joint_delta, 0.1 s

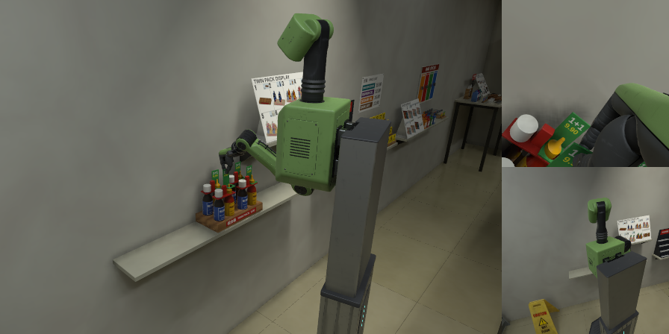R joints 9 24 120 -87 26, 517 -313 250, 14 -15 -98, 91 -37 19, 0, tips 15 38 123, 17 51 125, 6 45 63, -10 43 55. Torso joints 854. Base. Camera -258 984 844, 42 -83 -36, -89 -45 2

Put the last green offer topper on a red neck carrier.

R486496484527508501t502510496i501492497m500500500r500500500
